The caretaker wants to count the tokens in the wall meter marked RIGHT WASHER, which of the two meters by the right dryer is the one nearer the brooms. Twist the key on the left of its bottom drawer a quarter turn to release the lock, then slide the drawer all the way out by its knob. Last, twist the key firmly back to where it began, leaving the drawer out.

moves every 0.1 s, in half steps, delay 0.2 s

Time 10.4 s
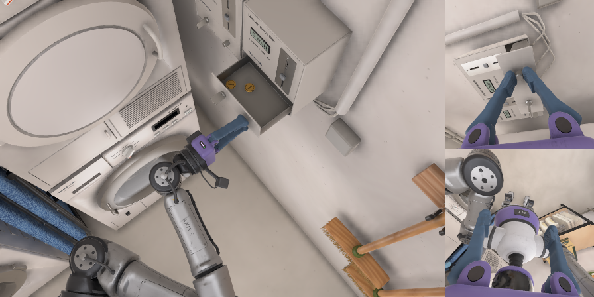C571 R472706210500600500488500401100e430680149 L501729344579500561500600500021e489739237

hold
L493502507
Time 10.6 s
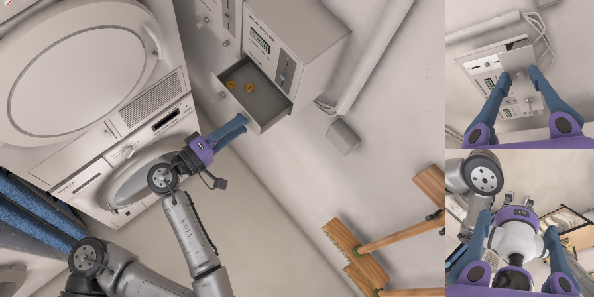C571 R471705210500600500488500401100e430680149 L500728344579500561500600501034e488739237

L479500519
L466500534
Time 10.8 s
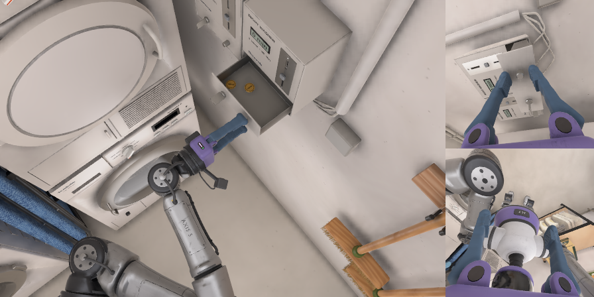C571 R472706210500600500488500401100e430680149 L501729344579500561500600501034e488739237

L457500548
L454500553e512462584
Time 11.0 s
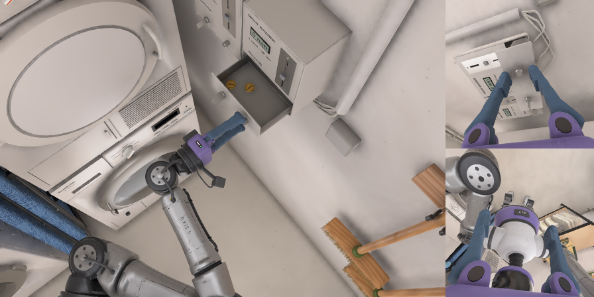C571 R471705210500600500488500401100e430680149 L498729346579500561500600501034e489738240

L458500552
L471500540
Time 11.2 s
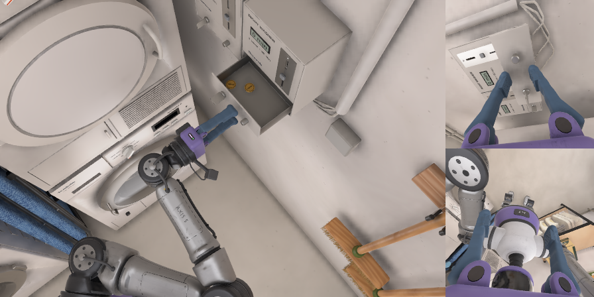C571 R471706210500600500488500401100e430680149 L494729351579500561500600501034e491735248

L485500525
L494500514
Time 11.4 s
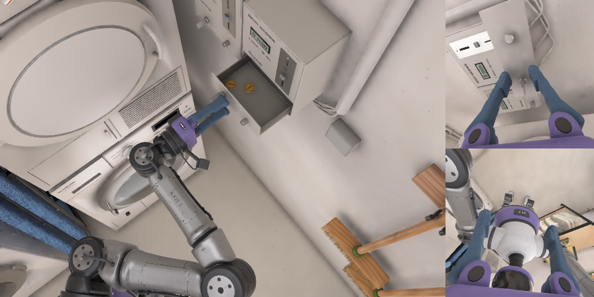C571 R471706210500600500488500401100e430680149 L489729357579500561500600501034e492731258

hold
hold
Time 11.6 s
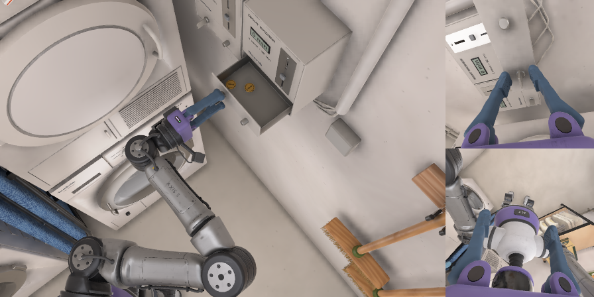C571 R471706210500600500488500401100e430680149 L487729360579500561500600500034e492730262

hold
L500500500499500501466
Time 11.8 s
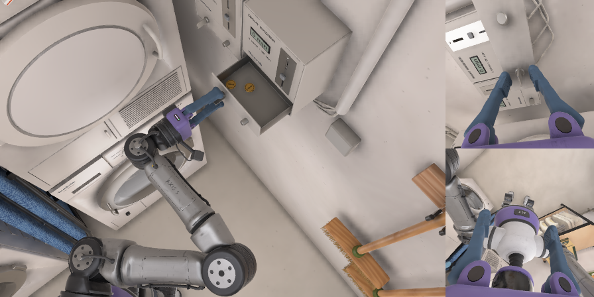C571 R471706210500600500488500401100e430680149 L487729360579500561500600500034e492730263

hold
hold
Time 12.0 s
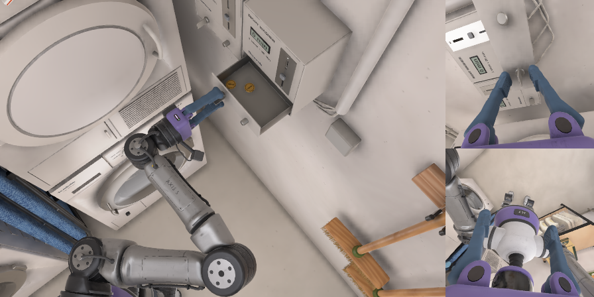C571 R471706210500600500488500401100e430680149 L487729360579500561500600500034e492730263

hold
hold
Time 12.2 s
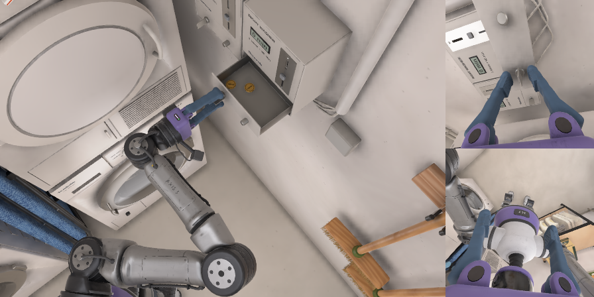C571 R471706210500600500488500401100e430680149 L487729360579500561499600500020e492729263

hold
L501498499488500490500
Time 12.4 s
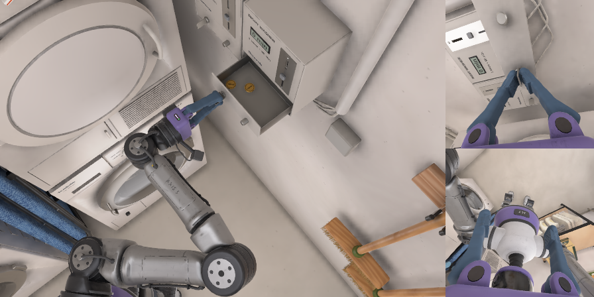C571 R471706210500600500488500401100e430680149 L487729360579501561499600500002e492729263

L501498499464498470500
L500498500442498452500
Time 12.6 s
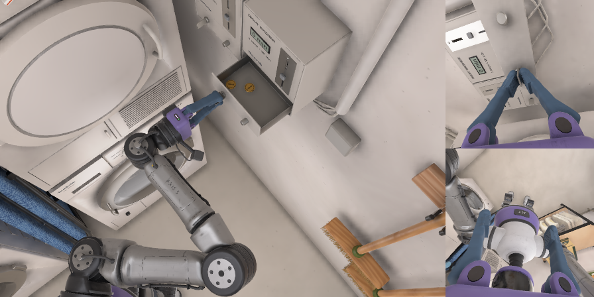C571 R471706210500600500488500401100e430680149 L487729360579501561500600499002e492729263

L500498500426500440500
L500498500418500434500
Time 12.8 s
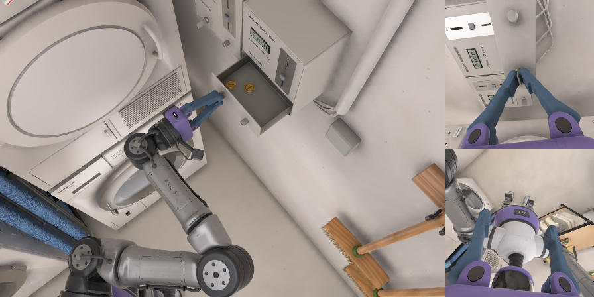C571 R471705210500600500488500401100e430680149 L487729360579500561514597482002e491725262

L500498500415500434500
L500498500416500436500
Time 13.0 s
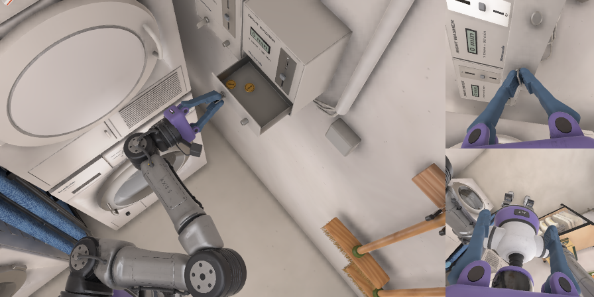C571 R472706210500600500488500401100e430680149 L487729360579500561536582454002e486716260

L500496500418500434500
L499496499430500445500
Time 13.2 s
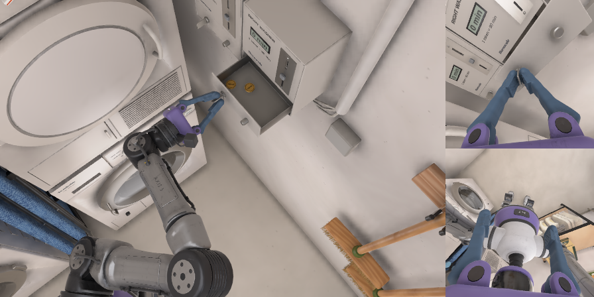C571 R471705210500600500488500401100e430680149 L487729360579500561552552432002e479707259

L496496498452500463500
L496496498474500481500
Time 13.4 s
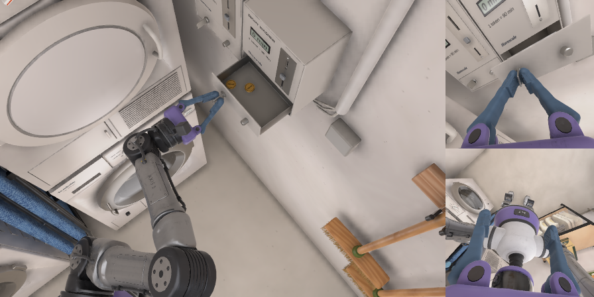C571 R471706210500600500488500401100e430680149 L487729360579500561560516422002e472698258

L496496498490498493500
hold
